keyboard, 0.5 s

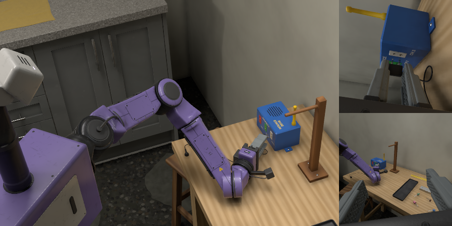R -146 956 624, 62 7 78, 77 -24 -59, 94. L 192 1288 1318, 53 0 85, 0 100 -1, 23. Camera 1339, -5 65 75, 100 8 0

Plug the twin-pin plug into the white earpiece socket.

L> d8 f1 w3 x23
